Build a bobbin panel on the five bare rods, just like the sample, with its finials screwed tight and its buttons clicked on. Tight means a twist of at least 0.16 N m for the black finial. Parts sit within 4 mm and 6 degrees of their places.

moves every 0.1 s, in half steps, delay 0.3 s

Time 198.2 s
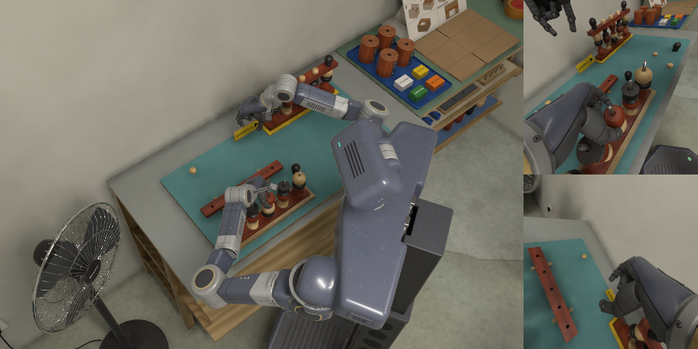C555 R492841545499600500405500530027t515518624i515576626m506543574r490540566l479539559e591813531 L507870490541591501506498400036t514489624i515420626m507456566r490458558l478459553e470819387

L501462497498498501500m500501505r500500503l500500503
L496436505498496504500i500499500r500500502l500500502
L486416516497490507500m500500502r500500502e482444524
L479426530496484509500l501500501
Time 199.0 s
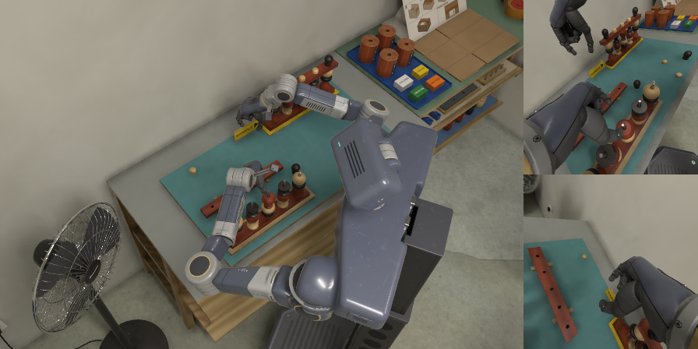C555 R492841545499600500405500531027t515518624i515576626m506543574r490540566l479539559e591813531 L500853498531595503521496402037t515489624i515418626m507456574r490459565l479461559e466806394

L468574542494472520500e535506558
L469582541494472520500e543510560
L470586543496472519500e554520563
L473588539496474519500e564524563
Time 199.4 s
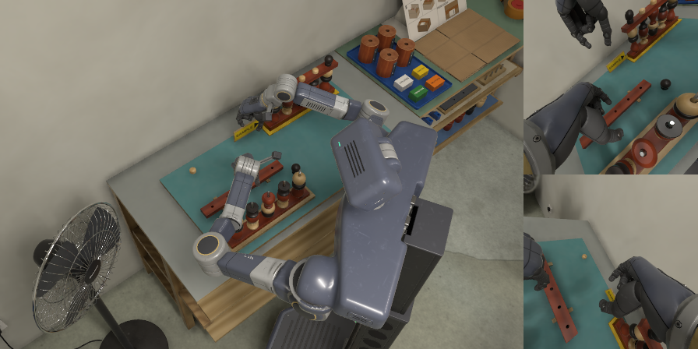C555 R492841545499600500405500531027t515518624i515576626m506543574r490540566l479539559e591813531 L493864508518598502540495409037t515489624i515418626m507456574r490460566l479461559e472804406

L476588532495476518500
L482572524497482514500
R502498496 L490554511498490508500
L496534500500494504500
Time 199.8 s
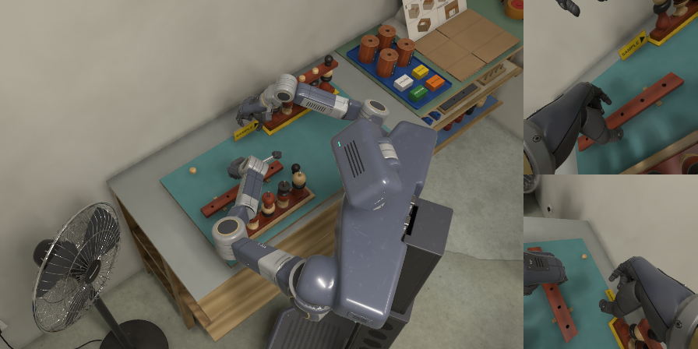C555 R492841545499600500405500531027t515518624i515576626m506543574r490540566l479539559e591813531 L486883517504600500558498419037t515489624i515418626m507456574r490460566l479461559e486809420

L499520498
L501512497
hold
hold
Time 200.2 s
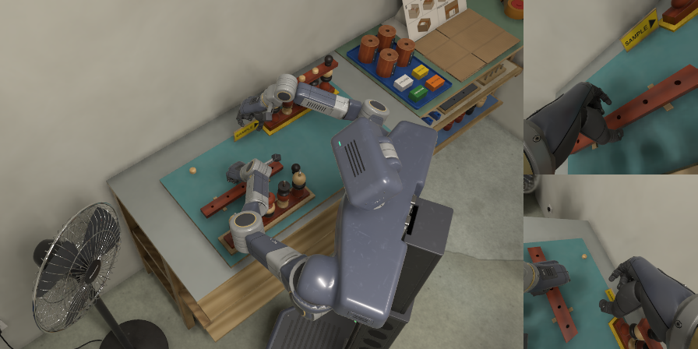C555 R492841545499600500405500530027t515518624i515576626m506543574r490540566l479539559e591813531 L484891519500600500563500422037t515489624i515418626m507456574r490460566l479461559e493812424

hold
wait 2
L498496494
hold
hold
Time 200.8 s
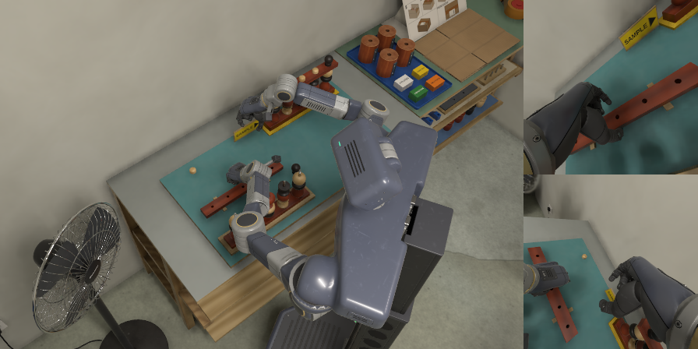C555 R492841545499600500405500531027t515518624i515576626m506543574r490540566l479539559e591813531 L484892519500600500563500422037t515489624i515418626m507456574r490460566l479461559e494813424

L502498496
hold
L501500497
L501512497
L503522498t500496500i500504500
L502524496t500495500i500505500
